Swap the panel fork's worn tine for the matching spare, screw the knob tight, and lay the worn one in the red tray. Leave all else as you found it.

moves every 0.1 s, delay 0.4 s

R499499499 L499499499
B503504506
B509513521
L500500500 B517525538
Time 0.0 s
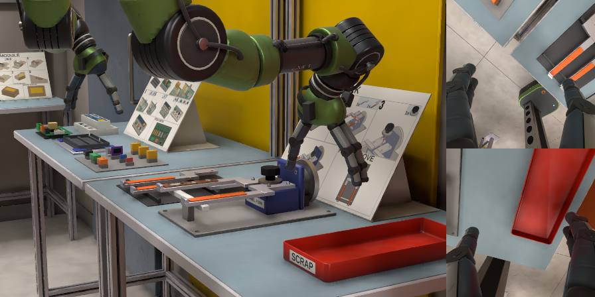C511 R545569566507599511575502433126t500425646i512574647m488574647e484509495 L417557709502599510591502458126t500575645i512426647m488426647e410504625

B523533550
B525536554
B522533549
B516525536
B508512518
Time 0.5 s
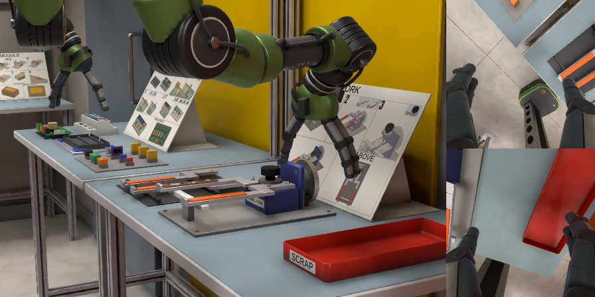C511 R542568583506599512580502440126t500425646i512574647m488574647e488509506 L404556716501599511594502466126t500575645i512426647m488426647e406504631

hold
hold
hold
hold
hold
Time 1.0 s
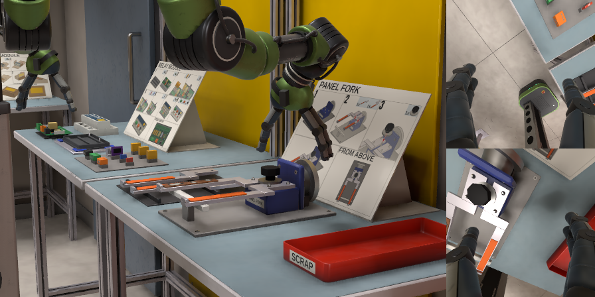C511 R536569618505599511587501451126t500425646i512574647m488574647e492509534 L381559731501600509598502478126t500575645i512426647m488426647e393504645

hold
hold
R499498496
hold
hold
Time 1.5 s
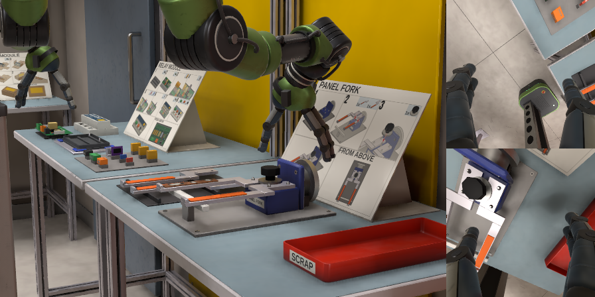C511 R537569615505599512587502451126t500425646i512574647m488574647e493509534 L382557728500599510598502478126t500575645i512426647m488426647e393504645

hold
R500500499500501500500t500502500i500498500m500498500 L507505498502505501500t500497500i500503500m500503500
R499500497501502499500t500511500i500489500m500489500 L516511494506512502500t500489500i500511500m500511500
R499501492502503499500t500512500i500488500m500488500 L531518486511523503500t500488500i500512500m500512500
R500501487504505498500t500511499i500489499m500489499 L545522479515532505500t500489500i500511500m500511500
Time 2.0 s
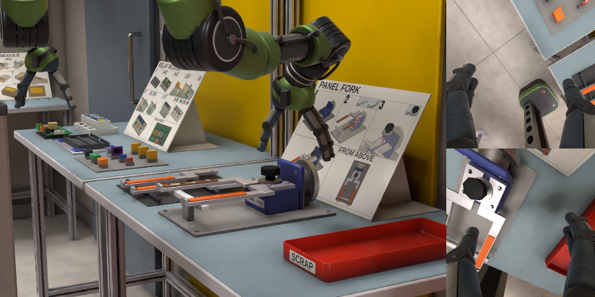C511 R536568615505599513587502450126t500425646i512574647m488574647e493509534 L382557728500599510598502478126t500575645i512426647m488426647e393504645

R500502483505506498500t500510499i500490499m500490499 L556521474517539506500t500489500i500511500m500511500
R500502482505507498500t500511500i500489500m500489500 L562518472517543506500t500489500i500511500m500511500
R499502483505508498500t500512500i500488500m500488500 L564513472516545506500t500489500i500511500m500511500
R499502483505508498500t500512500i500487500m500487500 L564510472515546506500t500489500i500511500m500511500
R499502482505508498500t500512500i500488500m500488500 L565507470515548506500t500489500i500511500m500511500
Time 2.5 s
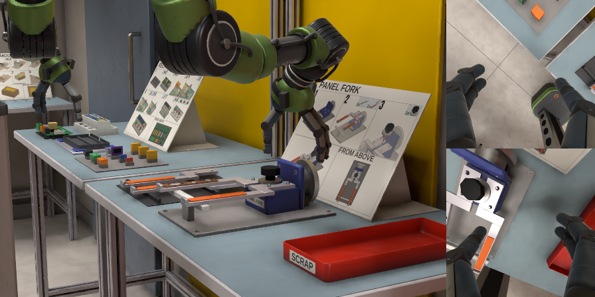C511 R536569614507599514585502447106t500437646i512561647m488561647e491511531 L391563726500598521590509456107t500563646i512439647m488439647e398509638

R499501481505509498500t500512500i500488500m500488500 L566504467514550506500t500489500i500511500m500511500
R499501480505509498500t500512500i500488500m500488500 L565500465512551506500t500489500i500511500m500511500
R499501479506509498500t500512500i500488500m500488500 L563498464511550506500t500493499i500506499m500506499
R499501479506508498500t500507499i500495499m500495499 L561498464510550506500t500498500i500502500m500502500
R499501479505508498500t500502500i500498500m500498500 L559498463510550506500t500493498i500505499m500505499
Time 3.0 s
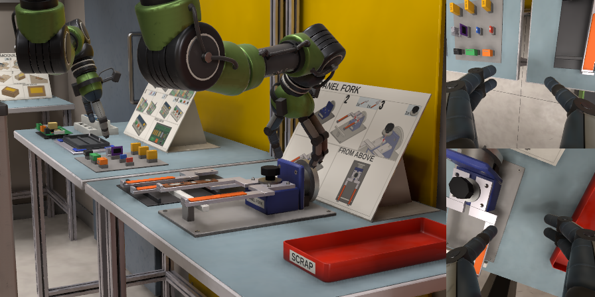C511 R537570606512597521578504438071t500455645i512543646m488543646e484515522 L420569714513590541540533415073t500546646i512455647m488455647e409516620

R500501479505509498500t500506499i500495499m500495499 L559498462509551506500t500484496i500512498m500512498
R499501480505509498500t500516496i500487498m500487498 L558498461508552506500t500496500i500503500m500503500
R499501480505509498500t500503500i500498500m500498500 L558498461508552506500t500505502i500497501m500497501
R499501480505509498500t500496501 L557499459507553506500t500509502
R499501480505509498500 L557500458507554507500
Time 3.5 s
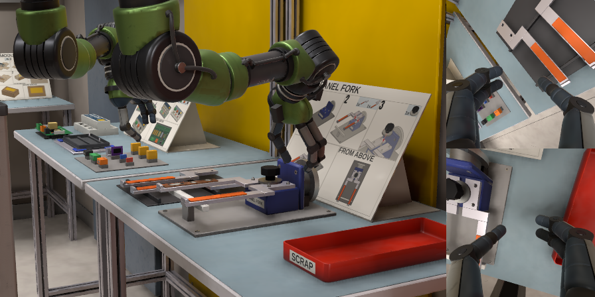C511 R537571597518595527569508428044t500469645i512530646m488530646e475518512 L452569697538585535460550423049t500533645i512467646m488467646e413518609

R500501480505508498500t500496501i500503501m500503501 L557501457507556507500i500499500m500499500
R500500480505508498500 L557502457507557507500
R499500480504508498500 L557503457507557507500
R499500482504508498500 L558505455507558508500
R499500484503507498500 L559506454507560508500
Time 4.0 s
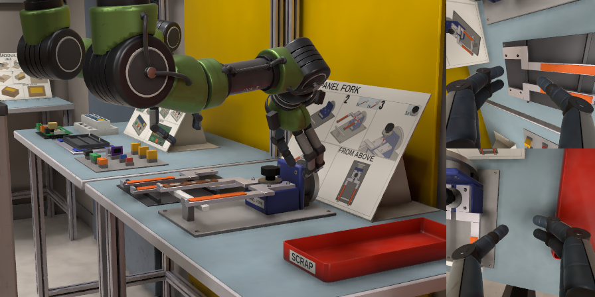C511 R537571588525592531558512419038t500472645i512527646m488527646e466519503 L478569679548588508414548484051t500534645i512467647m488467647e416518607

R499500488503505499500 L559508454506560508500
R499500492 L557509456506559508500
L552508460506553507500
L544507466505545506500
L532505474503533504500
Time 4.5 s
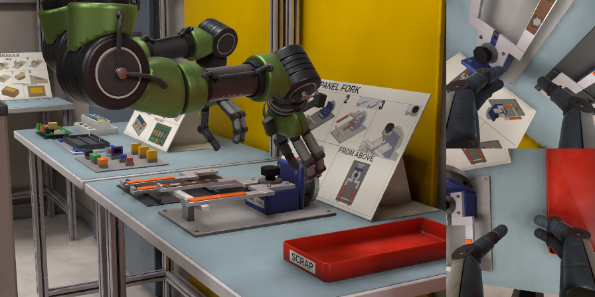C511 R537571581531589534549515414040t500471645i512528647m488528647e458518497 L504572658530593480432535565051t500535645i512467647m488467647e426517610

R499499499 L521503483502522502500
L510501491501512500500
L503500496
hold
R499500500500501500500
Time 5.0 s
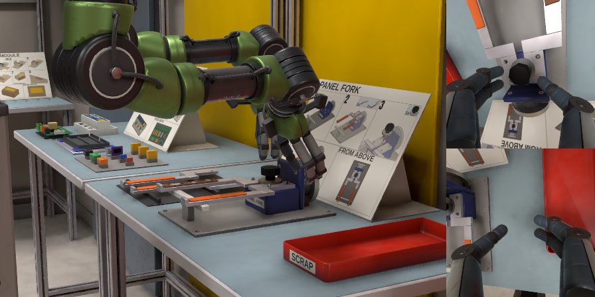C511 R537571579531589534548516414040t500471645i512528647m488528647e456518496 L524575643502597475489525596051t500535645i512467647m488467647e443512610

hold
hold
R499499499
hold
hold
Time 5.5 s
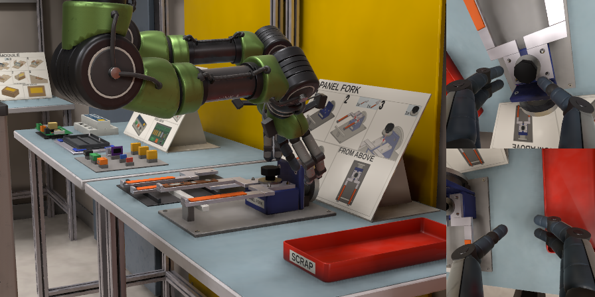C511 R537571579532589534547516413040t500471645i512528647m488528647e456518496 L526576641501597476496524597051t500535645i512467647m488467647e444511610

L498498499
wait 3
L499504501
L499508501
L499515501
L499519500
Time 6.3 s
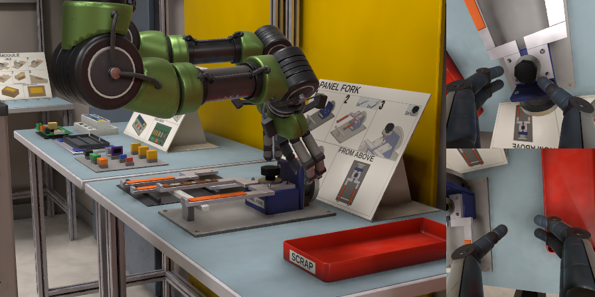C511 R537571579532589534547516413040t500471645i512528647m488528647e456518496 L526576641501597476496524597051t500535645i512467647m488467647e444511610

L499518500
L499513500t500496500i500504500m500504500
L499507500t500488500i500512500m500512500
Lt500493499i500505499m500505499
L499501500t500501500i500502500m500502500
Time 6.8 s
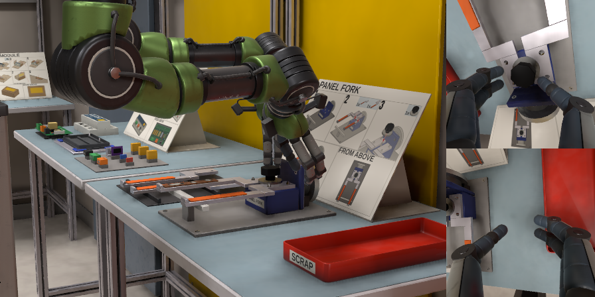C511 R537571579532589534547516413040t500471645i512528647m488528647e456518496 L526580642501597476496524597051t500535645i512467647m488467647e445511610

Lt500493498i500505499m500505499
L499500499t500481495i500515497m500514497
Lt500472489i500522493m500522493
Lt500471488i500522492m500522492
L499499499500498500500i500522492
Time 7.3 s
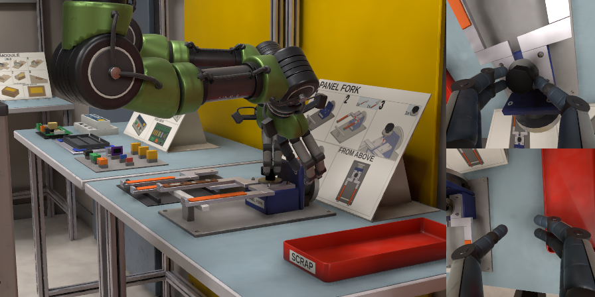C511 R537571579532589534547516413040t500471645i512528647m488528647e456518496 L526584642501597476496524597040t500530645i512472646m488472646e445511610

L498499499500488500500i500523492
L498499498500475500500
L497499498499457500500
L497499498499443500500
L497499497500435500500
L498499497500432501500
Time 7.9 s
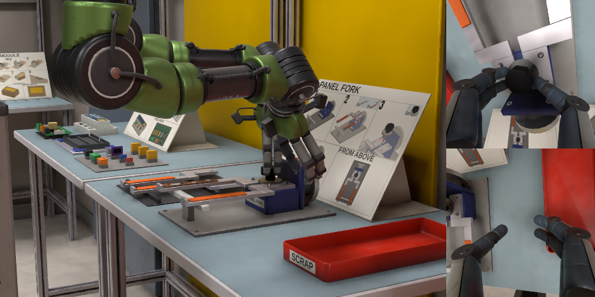C511 R537571579532589534547516413040t500471645i512528647m488528647e456518496 L526584642502597476492524597035t500527644i512474646m488475646e445511610

L499499497500431501500
L499499497499431500500
L500499497499431500500
L501499497499431500500
L501499497499431500500
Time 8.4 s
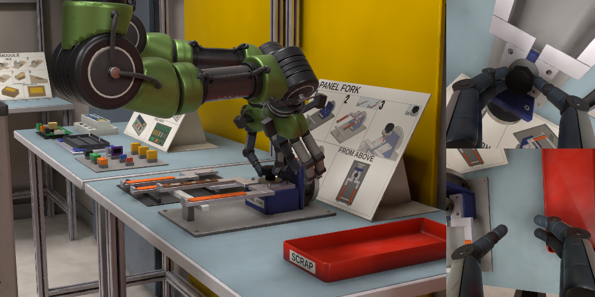C511 R537571579532589534547516413040t500471645i512528647m488528647e456518496 L525584642520597486423524559035t500527644i512475646m488475646e447510611

L502499498499431500500
L502499498499431500500
L502499499500430499500
L502499499500430499500
L502499500500430499500
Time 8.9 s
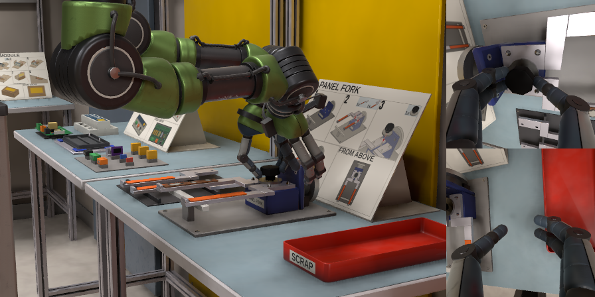C511 R537571579532589534547516413040t500471645i512528647m488528647e456518496 L525584641522597510411524462035t500527644i512475646m488475646e449509613

L502499501500431499500
L502499501500431499500
L502499502500431499500
L501499502501432499500
L500499502501442499500
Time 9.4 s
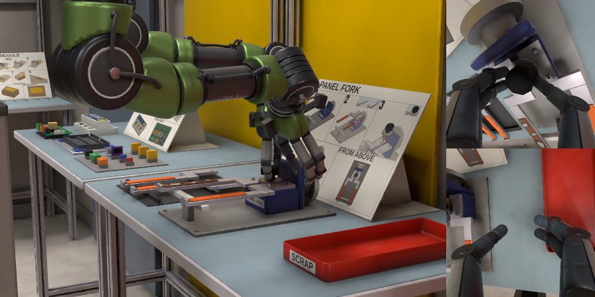C511 R537571579532589534547516413040t500471645i512528647m488528647e456518496 L526584641501597524490524404035t500527644i512475646m488475646e447510613

L500499502501455499500t500479493i500517495m500517495
L499499501501473499500t500493499i500506499m500506499
L499499501501489499500t500501500i500499500m500499500
L499499500501507500500t500502500i500498500m500498500
L499499499501524501500t500502500i500497500m500497500
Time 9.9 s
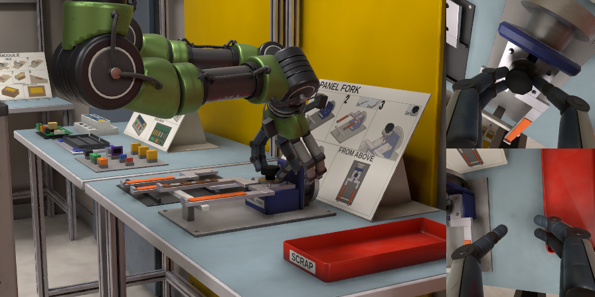C511 R537571579532589534547517413040t500471645i512528647m488528647e456518496 L526584641480597514577525441035t500527644i512475646m488475646e444511612

L499498498502542502500t500503500i500496500m500496500
L498496497503557503500t500505500i500495500m500494500
L498494496505565503500t500505500i500495500
L497494496506568503500t500502500i500497500
L496495497506568502500
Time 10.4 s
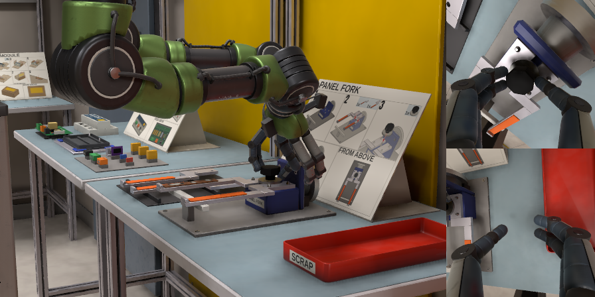C511 R537571579532589534547516413040t500471645i512528647m488528647e456518496 L526584641479597512583525451041t500531645i512472647m488473646e444511611

L495495498505569501500
L495496499503569500500
L495498501501568500500
L496500502500568500500
L497500503500568500500
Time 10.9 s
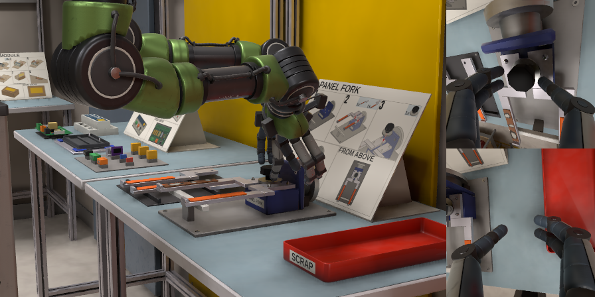C511 R537571579532589534547516413040t500471645i512528647m488528647e456518496 L526582640498594533507533406051t500535645i512467647m488467646e445511610

L497499503500569500500
L498499503500569501500t500500501
L499500503500569502500
L500502503501569503500
L501503502502569505500
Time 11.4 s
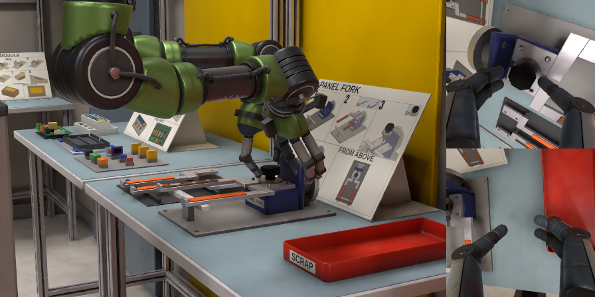C511 R537571579532589534547516413040t500471645i512528647m488528647e456518496 L525581641530593520422536449051t500535645i512467647m488467646e441513609

L502504501504568505500
L502504500505568505500
L502503499506566504500
L501503499505557502500
L500502499504544501500t500495500i500504500m500504500
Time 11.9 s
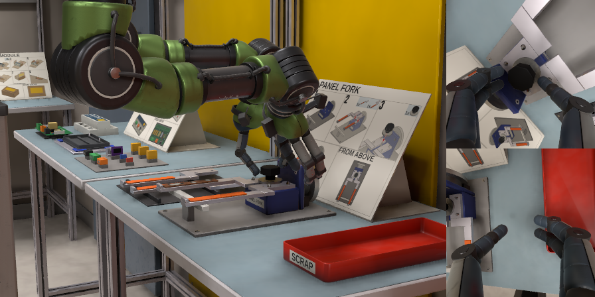C511 R537571579532589534547516413040t500471645i512528647m488528647e456518496 L525582642530594484417534544051t500535646i512467647m488467646e444511611

L499501499503527500500t500488500i500511500m500512500
Lt500492498i500506499m500506499
Lt500499499i500502500m500502500
Lt500492498i500505499m500505499
Lt500480495i500513497m500514497
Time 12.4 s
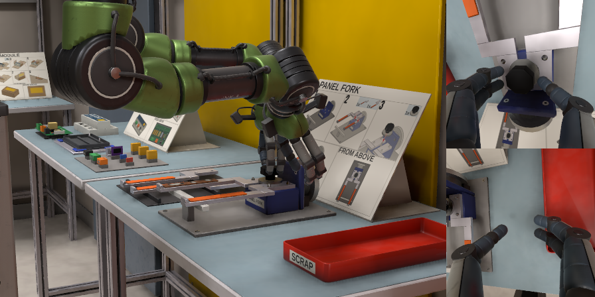C511 R537571579532589534547516413040t500471645i512528647m488528647e456518496 L526584642503597475486525596050t500534646i512468647m488467646e446510611

Lt500471489i500521493m500521493
Lt500470488i500522493m500522493
L499498499500498500500
L499498499500489500500
L499498499500475500500
L498498498500458500500
L498498498500443500500
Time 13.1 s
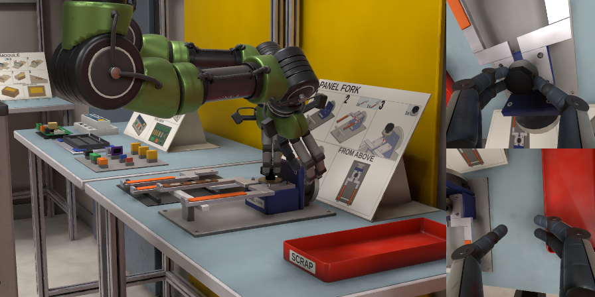C511 R537571579532589534547516413040t500471645i512528647m488528647e456518496 L526584642501597476496524597035t500527645i512475646m488474646e445511610

L498498497500435500500
L499498497500431500500
L499498497500431500500
L500498497500431500500
L500498498499431500500
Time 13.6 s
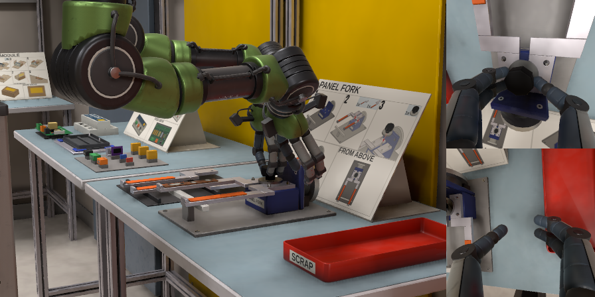C511 R537571579532589534547516413040t500471645i512528647m488528647e456518496 L525584642511597479454524586035t500527645i512475646m488475646e447510611

L501498498499430500500
L501498498499430500500
L501498498499431500500
L502498499499431500500
L502498499499431500500
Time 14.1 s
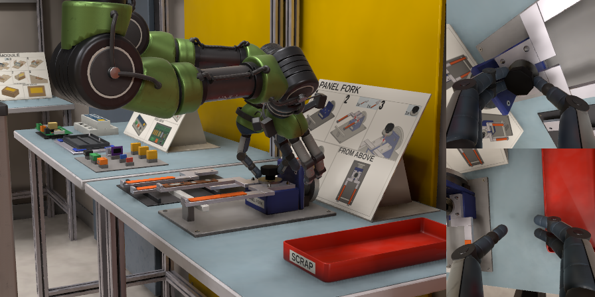C511 R537571579532589534547516413040t500471645i512528647m488528647e456518496 L525584641525597500403525502035t500527645i512475646m488475646e449509612

L502498500500430500500
L502498500500430500500
L502498501500430499500
L501498501500430499500
L501498502500430499500
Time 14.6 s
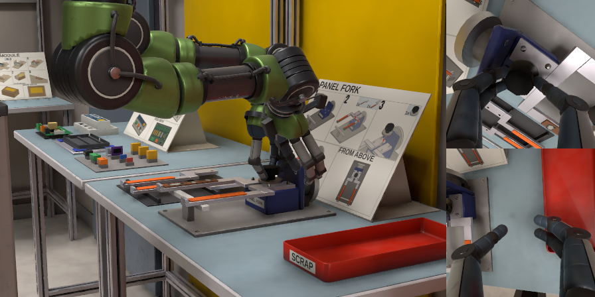C511 R537571579532589534547516413040t500471645i512528647m488528647e456518496 L526584641512597521451524416035t500527645i512475646m488475646e448509613

L500498502500432499500
L500498502500443499500
L499498501501456499500t500478493i500516495m500517495
L499498501501473499500t500492498i500506499m500506499
L498498500501488499500t500501500i500499500m500499500
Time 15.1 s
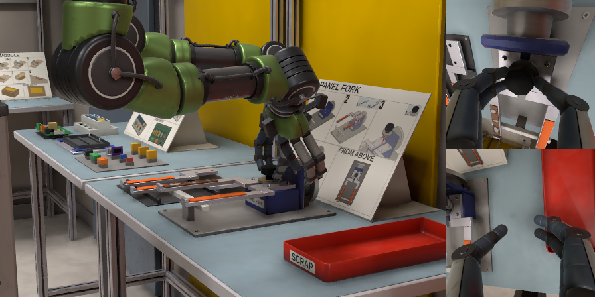C511 R537571579532589534547517413040t500471645i512528647m488528647e456518496 L526584641486597521550525417035t500527645i512475646m488475646e446510612

L498498499501507500500t500502500i500498500m500498500
L498498499501524501500t500502500i500497500m500497500
L499497498502542502500t500503500i500496500m500496500
L498496497503557503500t500504500i500494500m500494500
L498495496505565503500t500504500
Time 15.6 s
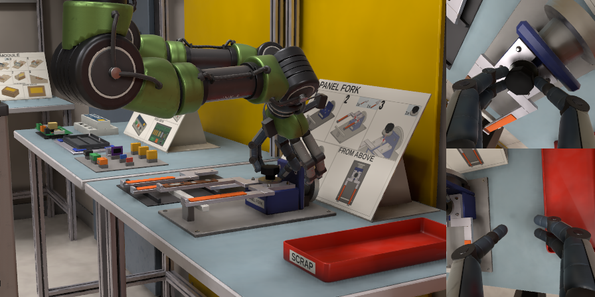C511 R537571579532589534547516413040t500471645i512528647m488528647e456518496 L526584641478597509589524460038t500529645i512474647m488474647e443511611

L497494496506568503500t500502500
L496495497506568502500
L496495497505568501500
L495497499503568500500
L495498501501569500500
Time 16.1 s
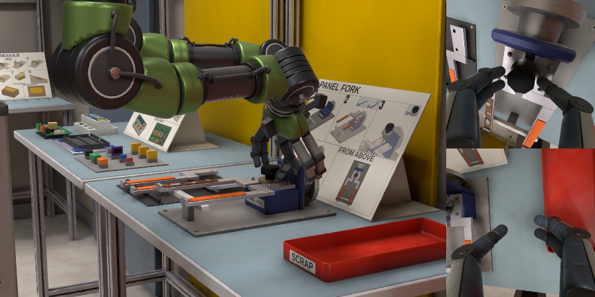C511 R537571579532589534547516413040t500471645i512528647m488528647e456518496 L526583641486596526546529416049t500534645i512468647m488468647e445511611

L495500502500569500500
L497499503500568500500
L497500503500568501500
L498500503500569501500
L499500503500569502500
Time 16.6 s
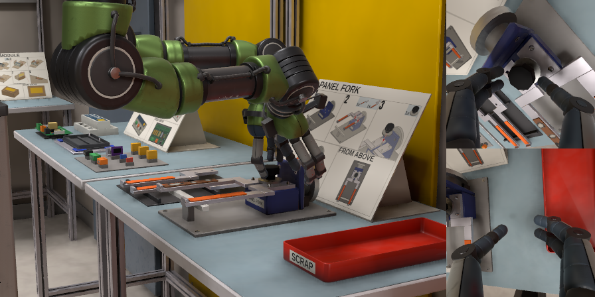C511 R537571579532589534547516413040t500471645i512528647m488528647e456518496 L525581640519593531450536421051t500535645i512467646m488467647e442512609

L500501503501569503500
L502502502502568505500
L502504501504568505500
L502504500505569505500
L502504499506567504500
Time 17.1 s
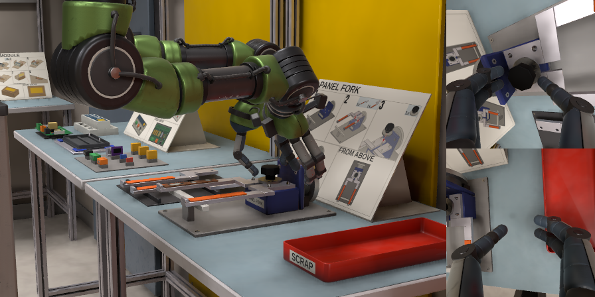C511 R537571579532589534547516413040t500471645i512528647m488528647e456518496 L525581642536593498407536505051t500535645i512467646m488467647e441512610

L501503499505557503500
L500501499504544501500t500496500i500504500m500504500
L499500499502526500500t500488500i500511500m500512500
L499500499501512499500i500511500m500511500
Lt500494499i500505499m500505499
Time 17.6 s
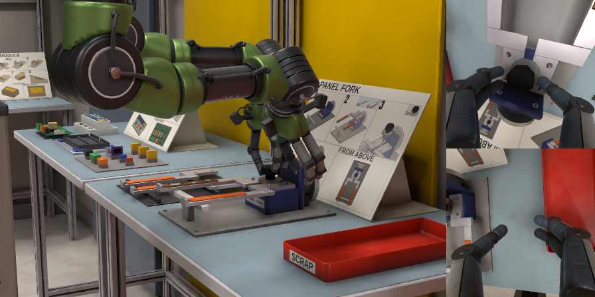C511 R537571579532589534547516413040t500471645i512528647m488528647e456518496 L526583642512596475458528586051t500535645i512467646m488467647e446510611

Lt500485495i500509497m500509497
L499500499500500500500t500475490i500518494m500518494
Lt500473489i500519493m500519493
Lt500472488i500522492m500522492
L499499499500498500500
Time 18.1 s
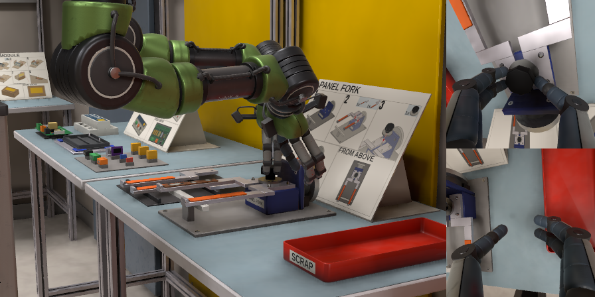C511 R537571579532589534547516413040t500471645i512528647m488528647e456518496 L526584642501597476496524597038t500529646i512474647m488474647e445511610

L499498499500488500500i500522493
L498498498500475500500t500473489
L498498498500458500500
L498498498500443500500
L498498497500434500500
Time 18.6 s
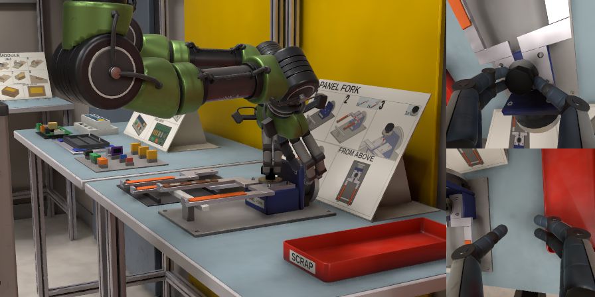C511 R537571579532589534547516413040t500471645i512528647m488528647e456518496 L526584642501597476495524597035t500527644i512474646m488474646e445511610

L498498497500431500500
L499498497500431501500
L499498497500431501500
L500498497500431501500
L500498497500431500500
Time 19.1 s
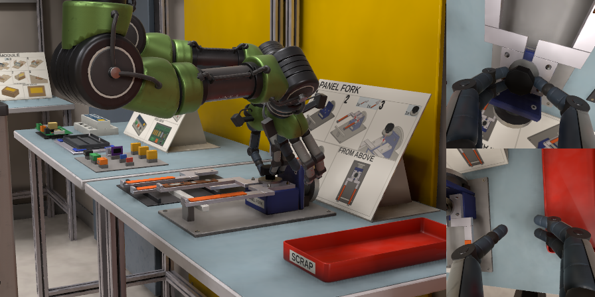C511 R537571579532589534547516413040t500471645i512528647m488528647e456518496 L525584642516597481438525574035t500527644i512475646m488475646e447510611

L501498498499430500500
L501498498499430500500
L502498499499430500500
L502498499500431500500
L502498499500431499500
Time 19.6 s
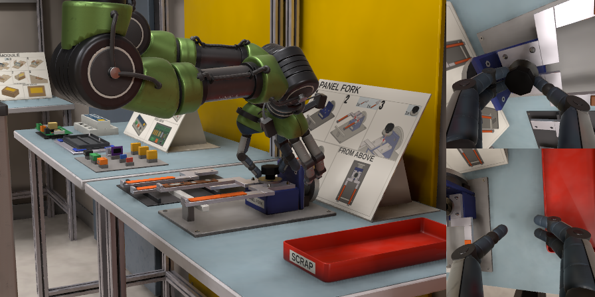C511 R537571579532589534547516413040t500471645i512528647m488528647e456518496 L525584641524597505405524482035t500527644i512475646m488475646e449509612

L502498500500430499500
L502498501500430499500
L502498501500430499500
L501498502500430499500
L501498502500432499500
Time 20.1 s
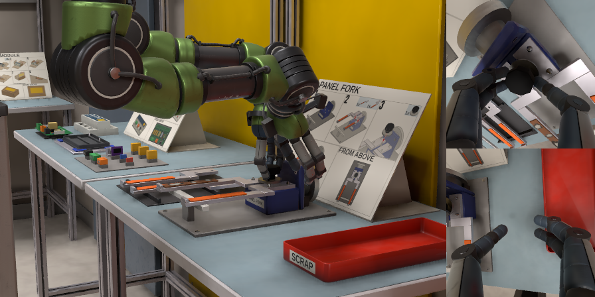C511 R537571579532589534547516413040t500471645i512528647m488528647e456518496 L526584641507597523469524408035t500527644i512475646m488475646e448509613

L500498502500442499500
L500498501501456499500t500478493i500516495m500516495
L499499501501473499500t500493498i500506499m500506499
L499499500501488500500t500501500i500499500m500499500
L499498500500507500500t500502500i500498500m500498500
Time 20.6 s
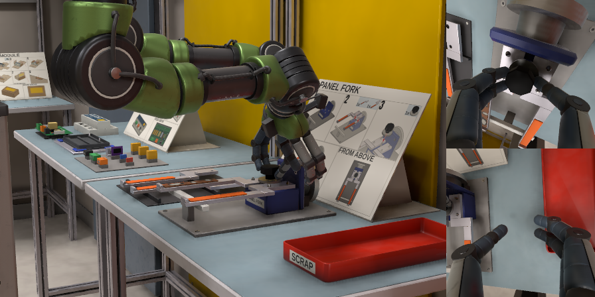C511 R537571579532589534547517413040t500471645i512528647m488528647e456518496 L526584641483597517566525429035t500527644i512475646m488475646e445511612

L499498499501524501500t500502500i500497500m500497500
L499497498502542502500t500503500i500496500m500496500
L498496497503557503500t500504500i500494500m500495500
L498495496504565503500t500505500m500495500
L497494496506568503500t500502500
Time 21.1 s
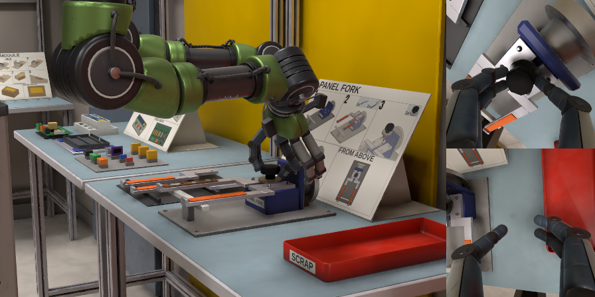C511 R537571579532589534547516413040t500471645i512528647m488528647e456518496 L526584641478597510587525458040t500530645i512473646m488473646e444511611

L496494496506568501500
L495495497505568500500
L495497499503568500500
L495499501502568500500
L496500503500569501500
